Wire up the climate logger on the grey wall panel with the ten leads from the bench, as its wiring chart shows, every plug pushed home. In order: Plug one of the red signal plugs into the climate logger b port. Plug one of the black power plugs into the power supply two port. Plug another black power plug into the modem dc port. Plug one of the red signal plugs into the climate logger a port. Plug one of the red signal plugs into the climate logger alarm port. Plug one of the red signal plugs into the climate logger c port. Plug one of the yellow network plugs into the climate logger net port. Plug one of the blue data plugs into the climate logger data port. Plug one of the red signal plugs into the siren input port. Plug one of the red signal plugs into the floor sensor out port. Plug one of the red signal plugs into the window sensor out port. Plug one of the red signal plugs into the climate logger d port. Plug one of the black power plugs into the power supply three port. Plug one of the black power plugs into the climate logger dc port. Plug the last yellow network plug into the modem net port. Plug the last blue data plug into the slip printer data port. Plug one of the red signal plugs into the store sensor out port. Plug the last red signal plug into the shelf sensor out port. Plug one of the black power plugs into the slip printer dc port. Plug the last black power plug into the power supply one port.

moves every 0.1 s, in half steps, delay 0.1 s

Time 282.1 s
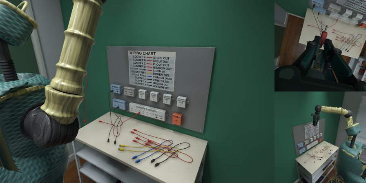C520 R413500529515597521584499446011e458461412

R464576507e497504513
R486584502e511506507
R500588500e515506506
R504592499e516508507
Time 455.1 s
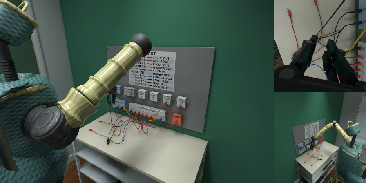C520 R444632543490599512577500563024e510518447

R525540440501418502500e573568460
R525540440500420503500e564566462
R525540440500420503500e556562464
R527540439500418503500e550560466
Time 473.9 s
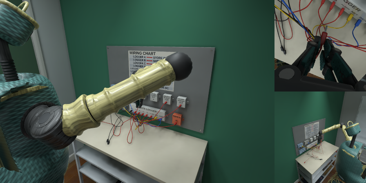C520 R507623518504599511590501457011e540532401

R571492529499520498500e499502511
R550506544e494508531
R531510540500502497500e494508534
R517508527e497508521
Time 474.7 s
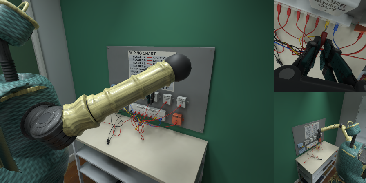C520 R523623527506599510584500446011e539533407

hold
R498500501
R496500511500502500500
R497500521
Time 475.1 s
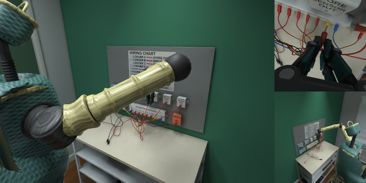C520 R523623527506599510584500446011e539533408

R499498527
R502498527
R505500522
R510500518
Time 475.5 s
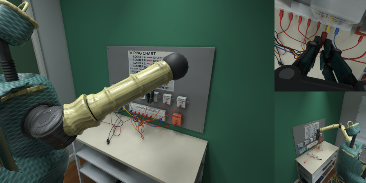C520 R523623532506599509584500446011e537533413

R510500515
R507498512
R505500509
hold
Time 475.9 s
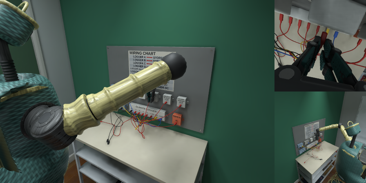C520 R525623535506599509584500446011e536534415

hold
hold
R506500510e502508506
R510500518e501510510
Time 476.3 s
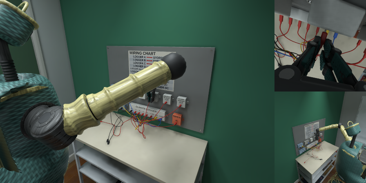C520 R525623535506599509584500446011e537534415

R512500521
R511500517
R505500509
R501500502
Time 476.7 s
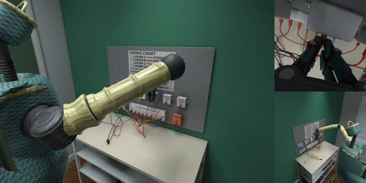C520 R526622537505600508584500446011e536535417

R500500500
hold
hold
R500500503502500499510
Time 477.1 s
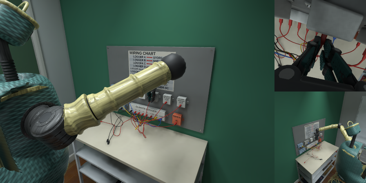C520 R526623536506599509584500445011e536534416

hold
hold
hold
hold
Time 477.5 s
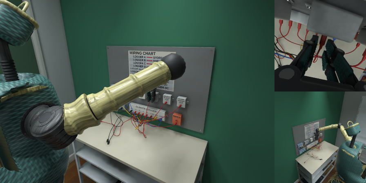C520 R526623537506599510584500445021e536534416

R499498498
hold
hold
R496494495
R493486488
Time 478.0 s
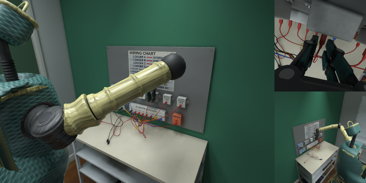C520 R526623537506599510584500445021e536534415

R480476470
R465470451e508482457
R447474437500496500500e510484447
R432484434498490501500e507484452
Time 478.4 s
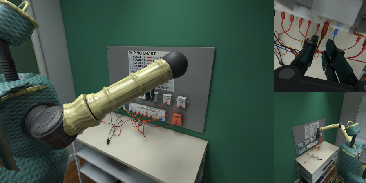C520 R520617529507599510584500446021e538530406

R415506461498476501500e502492483
R405526496498464501500e495504522
R396544525497454500500e488514557
R393550540498448501503e483518574
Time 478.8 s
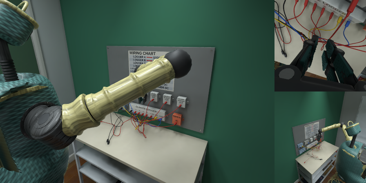C520 R502620523504599511593500464021e537530410

R390552543500444500500e480522582
R391550544501446502500e475524583
R391552544501446502500e472530586
R393552543500446500504e470534585
